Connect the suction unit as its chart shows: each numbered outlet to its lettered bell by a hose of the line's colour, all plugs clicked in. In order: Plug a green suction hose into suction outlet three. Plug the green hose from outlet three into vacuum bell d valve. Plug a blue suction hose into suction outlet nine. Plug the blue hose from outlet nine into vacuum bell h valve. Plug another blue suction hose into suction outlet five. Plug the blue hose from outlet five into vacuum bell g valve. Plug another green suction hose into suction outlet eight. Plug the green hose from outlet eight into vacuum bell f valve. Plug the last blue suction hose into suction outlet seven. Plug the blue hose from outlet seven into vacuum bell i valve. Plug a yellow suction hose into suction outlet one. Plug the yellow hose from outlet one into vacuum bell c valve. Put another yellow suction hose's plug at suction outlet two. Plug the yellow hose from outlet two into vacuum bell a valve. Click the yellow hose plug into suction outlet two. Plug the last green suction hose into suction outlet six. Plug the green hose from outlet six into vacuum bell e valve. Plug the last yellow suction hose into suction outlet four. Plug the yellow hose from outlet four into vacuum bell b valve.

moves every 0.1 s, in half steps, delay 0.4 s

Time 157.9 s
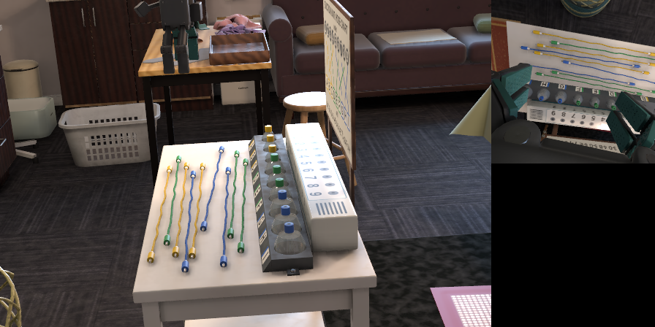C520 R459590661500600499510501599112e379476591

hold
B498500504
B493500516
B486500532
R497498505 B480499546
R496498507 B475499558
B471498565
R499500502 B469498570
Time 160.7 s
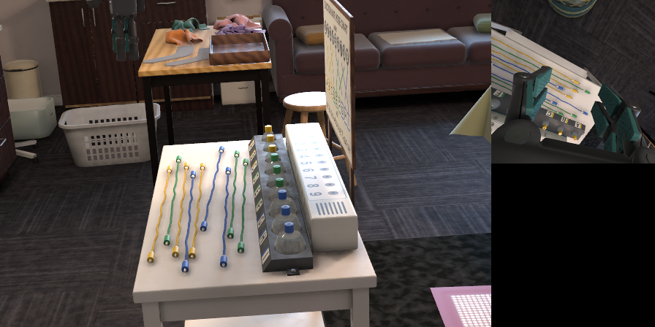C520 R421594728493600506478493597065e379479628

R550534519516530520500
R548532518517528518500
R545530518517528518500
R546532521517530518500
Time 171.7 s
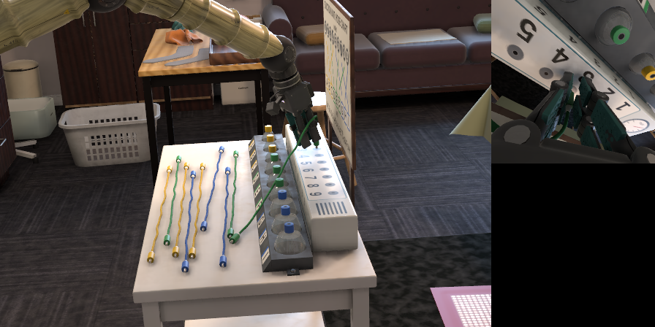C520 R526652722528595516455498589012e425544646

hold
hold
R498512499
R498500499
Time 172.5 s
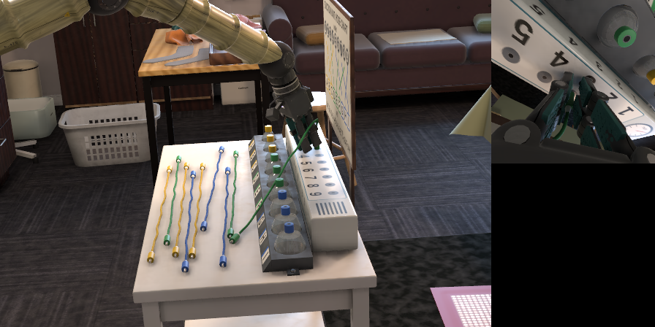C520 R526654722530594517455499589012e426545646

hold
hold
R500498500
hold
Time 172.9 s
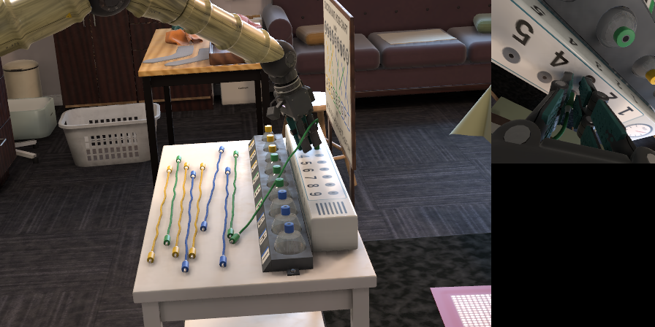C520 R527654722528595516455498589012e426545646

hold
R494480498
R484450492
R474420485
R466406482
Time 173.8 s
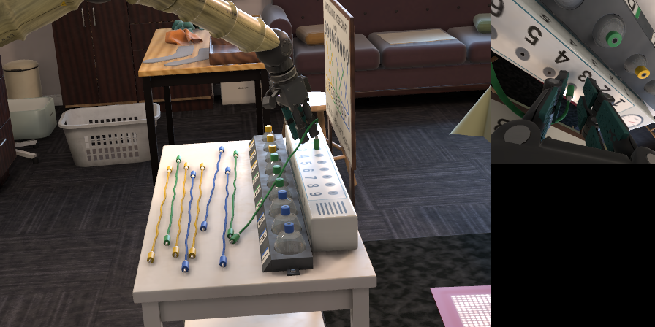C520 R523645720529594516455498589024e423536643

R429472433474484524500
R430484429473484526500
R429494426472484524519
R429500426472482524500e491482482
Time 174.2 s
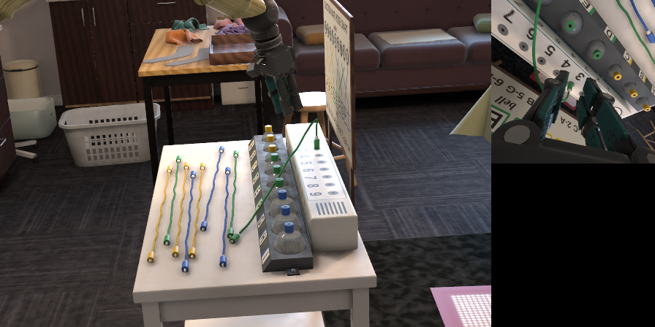C520 R513626712522597510450502586024e417520635

R433504424473482526500
R441508420473484526500
R450514413472484524500
R458518412472484524500
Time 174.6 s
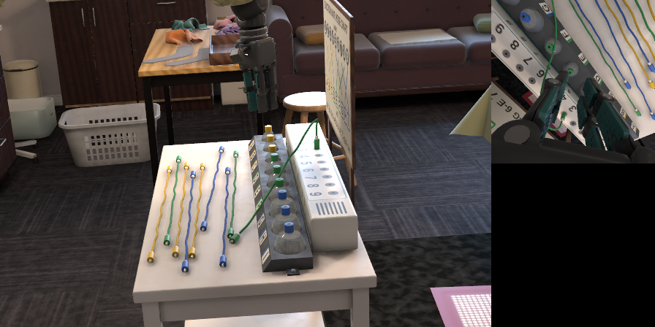C520 R498622697505600493439508579027e413512630

R469524410472484524500e513514492
R481530406472484524500
R492536403472484524500
R503540406472482524500
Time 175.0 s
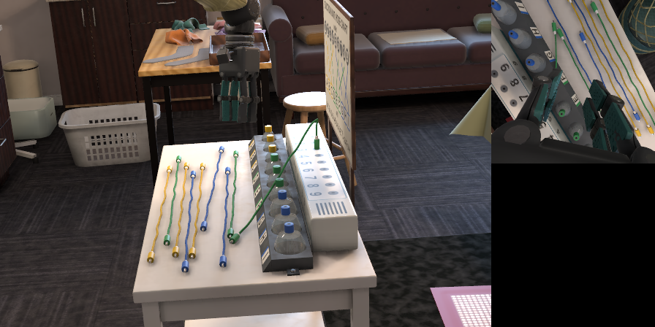C520 R485623679490596474428511568043e411509626

R507546411472482524500e531548508
R510556413473484523500
R511570423473484523500
R509582439472482524500
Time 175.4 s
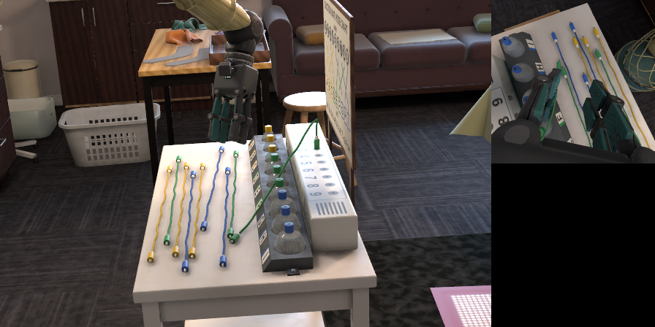C520 R480628662480588457419510558043e413513624

R507584461475484519500
R504578483481488514500e529576536
R502554494490492508500
R498526499
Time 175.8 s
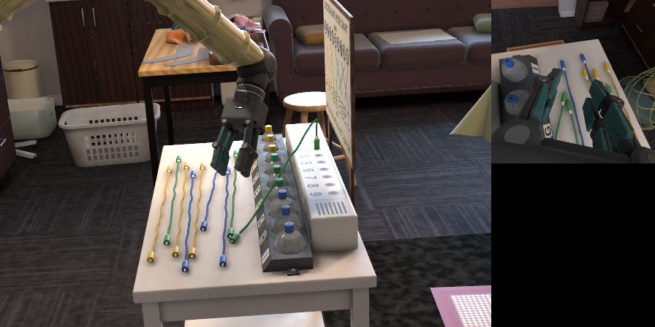C520 R482641641472572436411505545043e420524626

hold
hold
hold
R507530526500500500477
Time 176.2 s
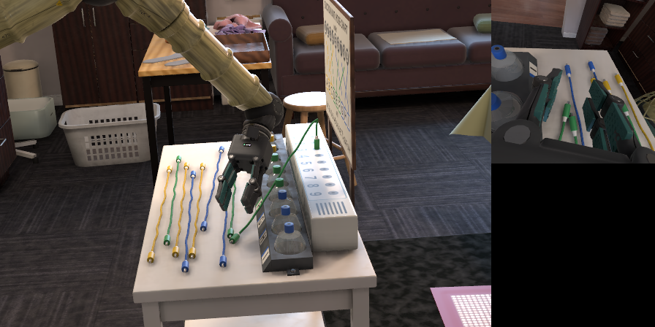C520 R483657636470559425407499537043e427539633

R514558548
R510562543498500499500
R506546521
R499530504
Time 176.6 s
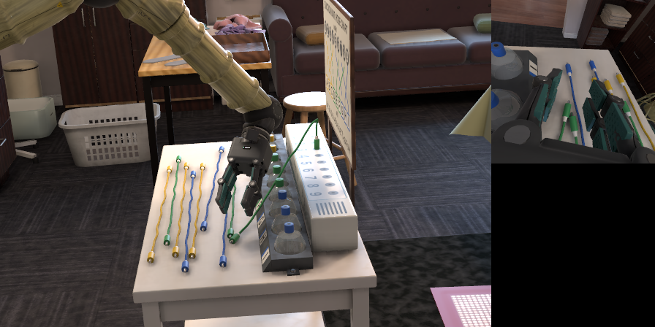C520 R483657636471559425407500536043e427539634

R497520498
R491514489
R487504477e503490478
R482500462
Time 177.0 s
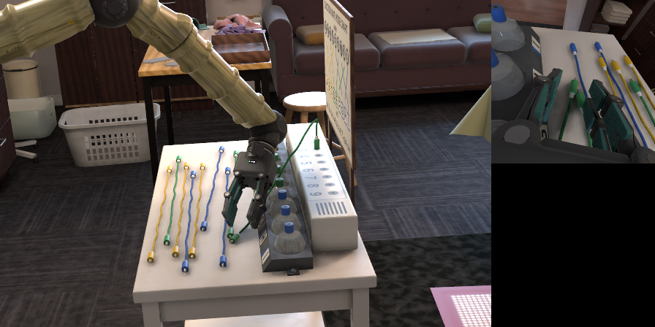C520 R485668643470558424407500536043e429551641

R483500457
R489502473
R496506492
hold
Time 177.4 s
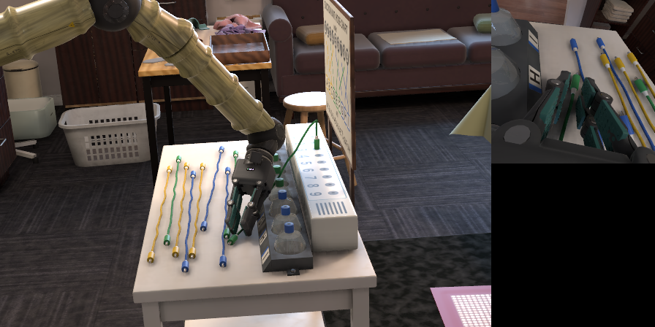C520 R484671641471559424407500536020e430551640

R498506499500500500479
hold
R498506499
hold
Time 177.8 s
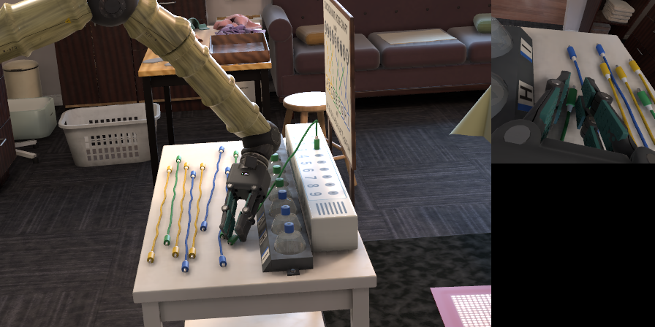C520 R481671635471559425407500536020e430549636

hold
hold
Re505508489
Re511514469
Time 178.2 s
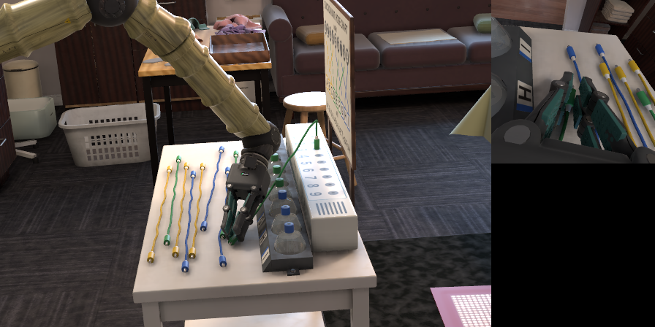C520 R481672635471559425407500536013e430549636

Re513516456
Re514520450
Re514526450
Re513528451
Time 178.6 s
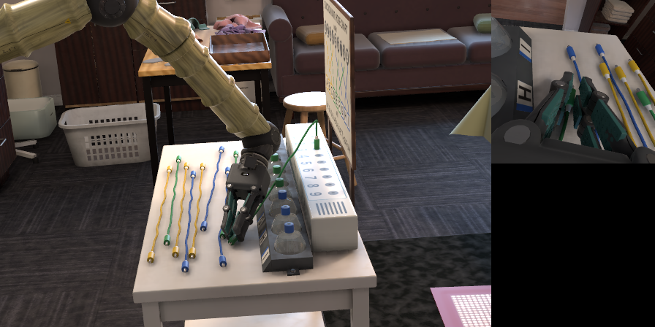C520 R481672635471559425407500536012e430549635

R499490502501504498500e506510458
R499460509504506493500e497476469
R501434517509510487500e486444471
R498426521513516477500e480432465
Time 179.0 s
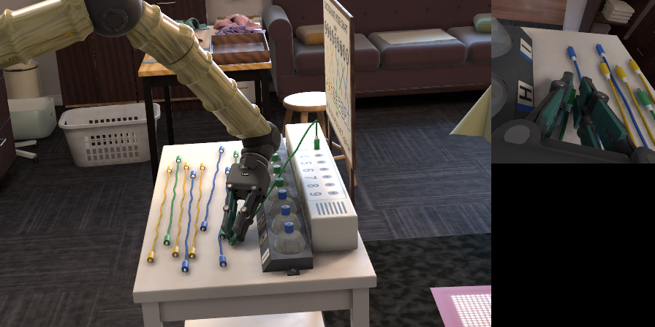C520 R481671635471559424407500536012e432553625

R497432522516520472500e479434460
R499438526518522473500
R502440530518522473500
R500442536516520472500
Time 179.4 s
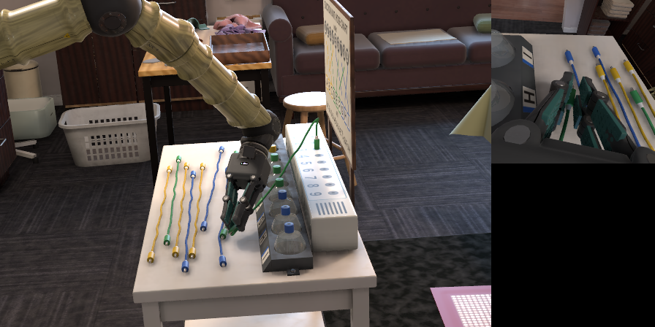C520 R482664637471563428408504540012e432548617

R501446542516520472500e476450474
R502452547518520473500e477458477
R504458551518520473500e478462486
R506464557516520472500e480464494
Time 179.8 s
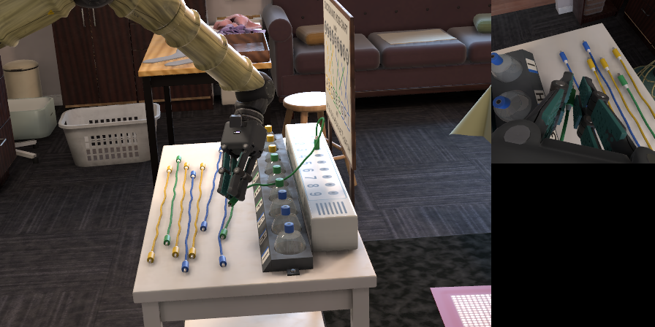C520 R481652642475575439416515553012e426534610

R507470562517520471500e483468501
R506478564519520472500
R506486564518520473500
R506490567516522472500
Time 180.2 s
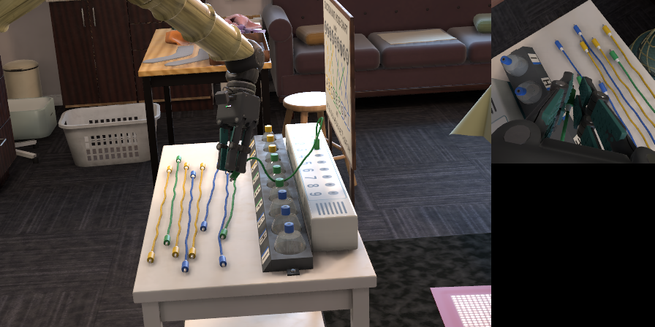C520 R482640652485587453432525569012e421524606

R507494569517520471500e487478523
R508494570517520471500e487480523
R511494567519520472500
R512496568519520472500
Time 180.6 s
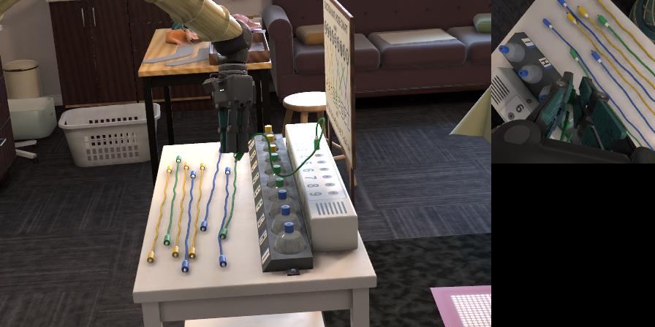C520 R483635666498594466449528581012e418518608

R513498571517520471500
R513498571517520471500e481482557
R517500569517518471500e482486560
R521500567517518471500e478486569
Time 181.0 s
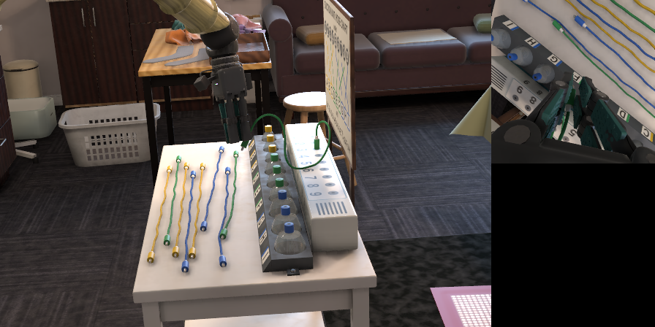C520 R485634681514596477469526591012e415513614

R522502568517520471500e474488582
R524504569517520471500e471492591
R527506568517520471500e469500600
R531510566514520471500e468508606
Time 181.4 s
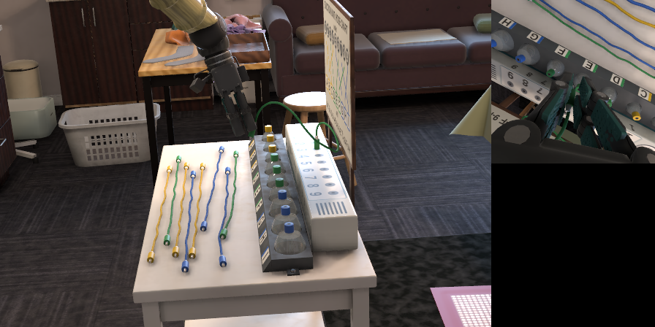C520 R489634696532594486488519597012e411509627

R528520559511516476500
R524534550
R517532533
R509518511501500498500
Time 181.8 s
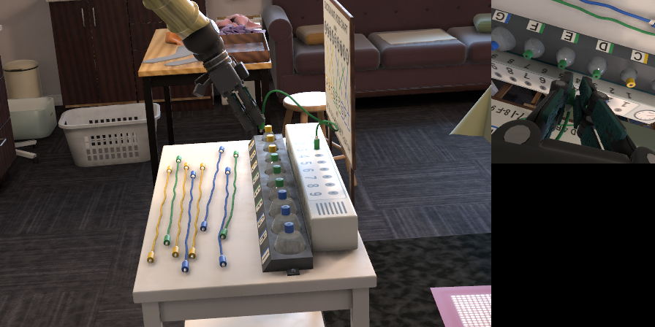C520 R494635711549587491506507600012e405508645

hold
hold
hold
hold
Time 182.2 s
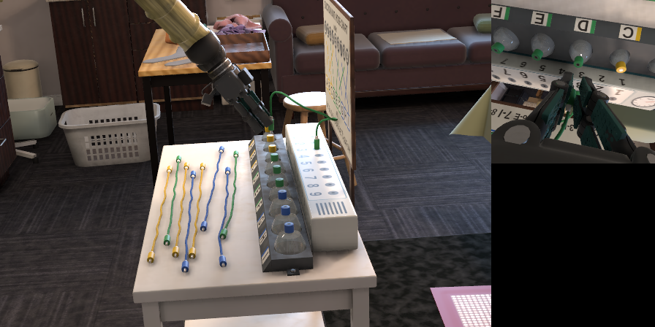C520 R499641721557582491514501599012e404514661

hold
hold
hold
R500526500501500498500
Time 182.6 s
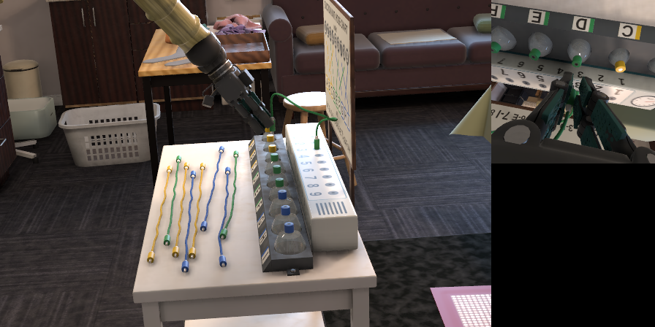C520 R499641722557581492514500599012e404515661

R501552498501500496500e504526527
R500554500e504526527
R500536500
R498522499
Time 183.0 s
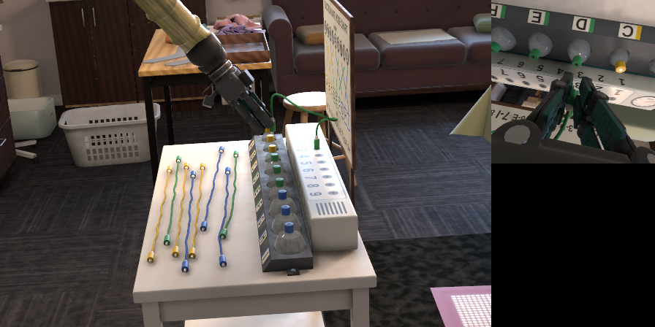C520 R499641721557581492514500599012e404515661

R498516499
R500516500
R500520500
R500522500
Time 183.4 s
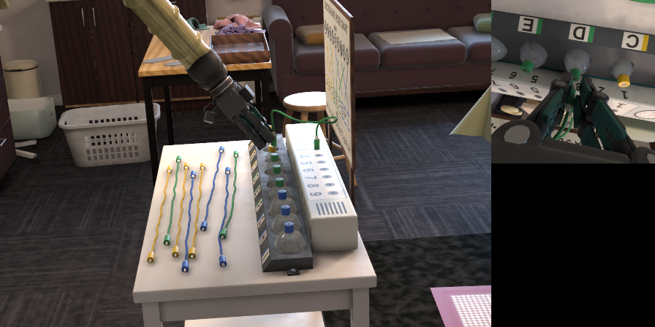C520 R500651721559580492514500599012e405520666

R500526500
R500530500
R500532500
hold
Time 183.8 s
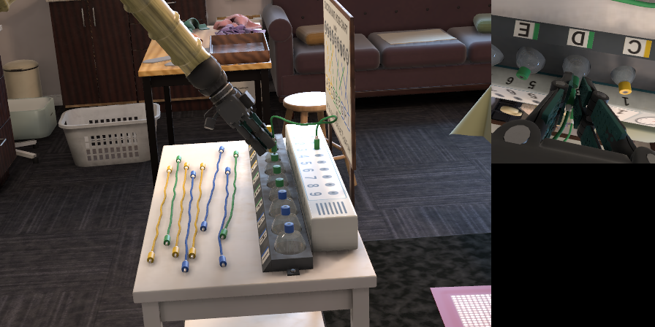C520 R500655721559580492514500599012e405522669

R498520499
R498512499
R498504499
R498502499
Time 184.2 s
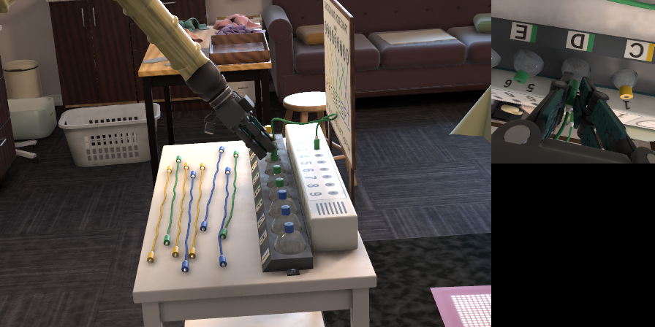C520 R500657721561579492514499599012e404523672

hold
hold
R497502501501500503512
hold
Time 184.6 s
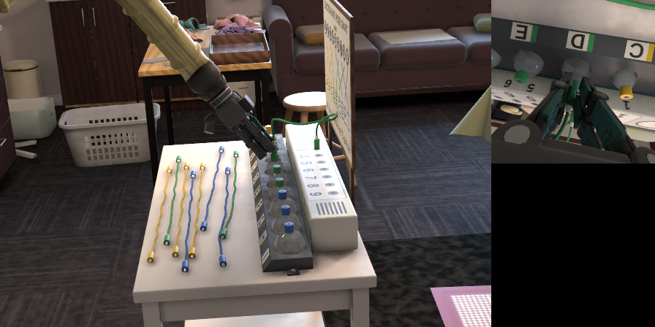C520 R500657721560579492514500599012e404523671

R500502500
hold
hold
hold
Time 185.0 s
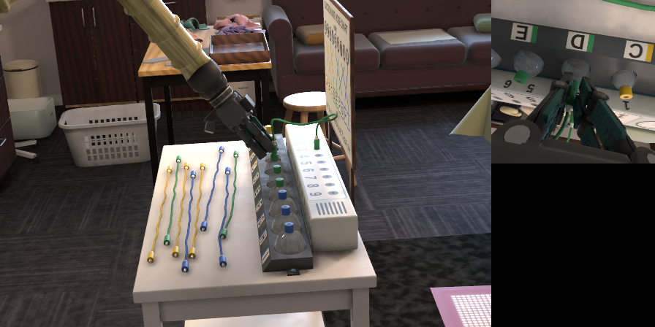C520 R499657721559580492514499599016e405523670

R487484501e492484494
R466456504e477458492
R447436508502500501500e465440484
R437432508507504504500e467436473
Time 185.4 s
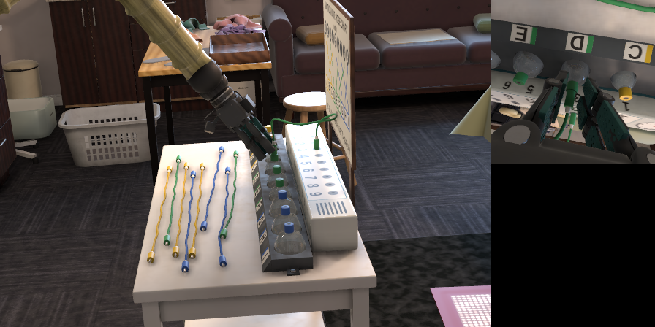C520 R500657721559581492514499599025e405523669

R442444507511508512500e484448451
R457458507518512519500e510466427
R462470506525516524500e530482412
R465474506527518525500
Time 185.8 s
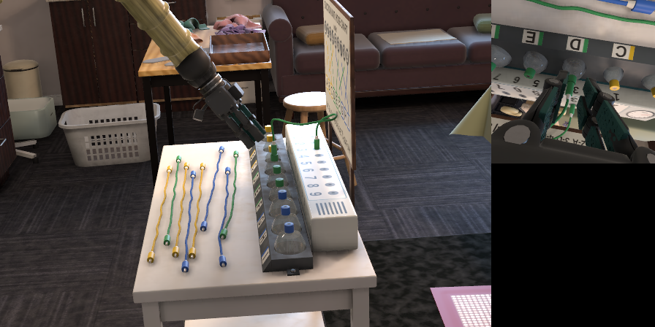C520 R491647722558581493514498599025e401515668

R465474506526516527500
R462476506527516528500
R463480504528516526500
R464482503527516525500
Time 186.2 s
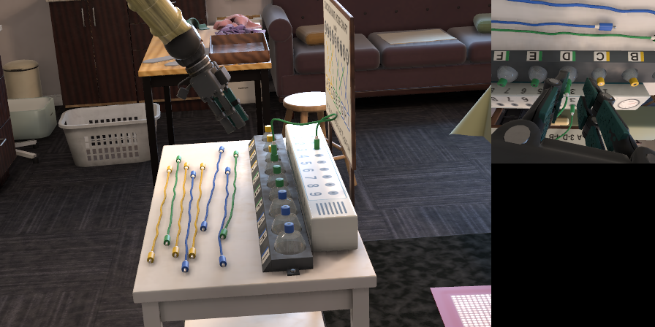C520 R481638724546589501525486596025e401507654

R463484504527516525500e528516418
R461486505527518525500e529522416
R462488503528518526500e527524420
R462488503528516526500e525526423
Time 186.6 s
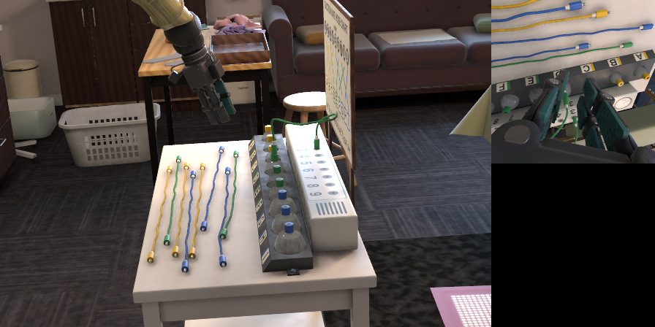C520 R473633725531594514540474588025e406506637

R462492503526516527500e527530424
R462494503527516525500
R462496503528516526519
R462498506528516526500
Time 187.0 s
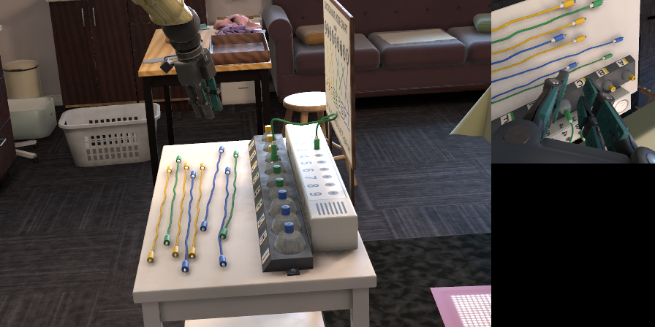C520 R465630726517594530556466576025e411509621

R464502507527516525500
R466508511527516525500
R472518513527516525500
R484528513528516526500
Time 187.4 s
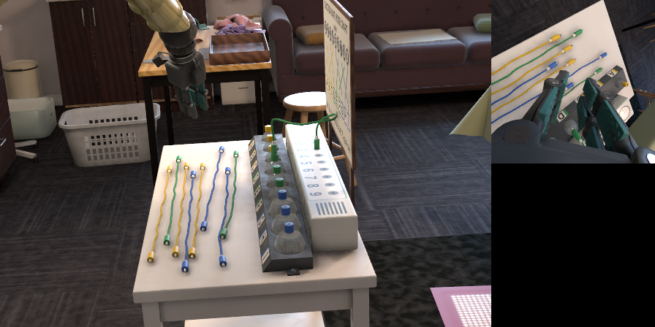C520 R457628727504588547571464561029e415515606

R494536513528516526500
R499542512527516525500e539616445
R503544509527516525500
R506546506527518525500
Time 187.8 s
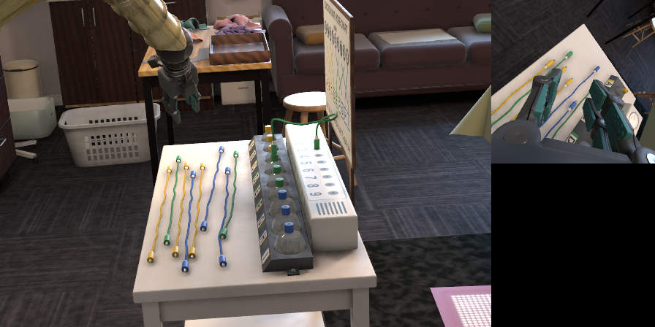C520 R450631730496578563583467545044e420524595

R506548502529518524500
R504548498529518524500
R505548496528516523500e505642446
R505546496526516522500e498636456
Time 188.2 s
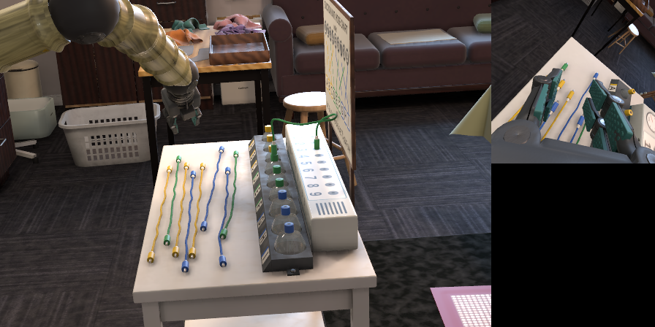C520 R450639732492563577593477529044e428547584

R502548497524516521500e492636458
R502550494519512518500e486630464
R502546494516508513500e484608473
R502522497e488562485
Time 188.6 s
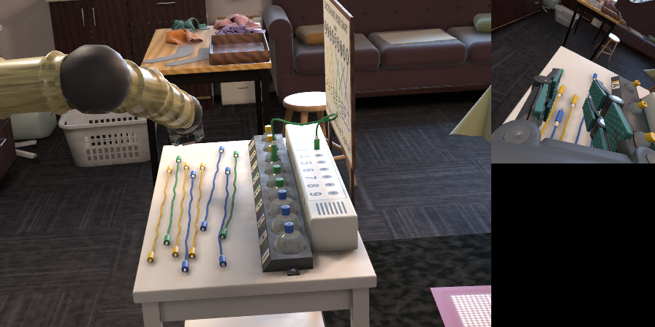C520 R451647733492547588598488515044e431574573

R497512501503502502500
hold
hold
hold
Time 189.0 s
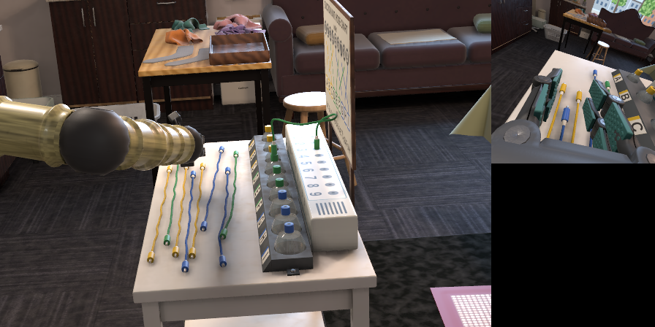C520 R451656732495533594600499506044e429598566

hold
R500500500
hold
hold
